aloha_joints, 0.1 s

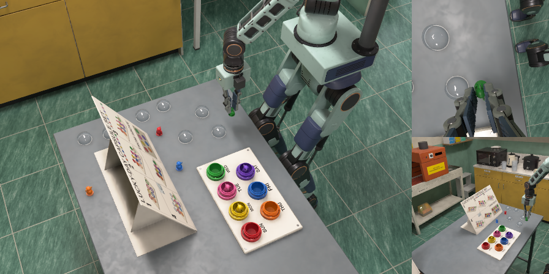R joints -55 36 -49 127 47 38 58, 393 83 906, -1 0 -100, -100 -5 1, 14. Torso joints 398. Base. Camera 955 1077 2160, -26 -57 -78, -90 43 0
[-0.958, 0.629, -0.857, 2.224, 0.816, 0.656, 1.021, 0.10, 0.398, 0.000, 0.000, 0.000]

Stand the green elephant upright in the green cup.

[-0.926, 0.619, -0.789, 2.166, 0.742, 0.659, 0.798, 0.06, 0.399, 0.000, 0.000, 0.000]
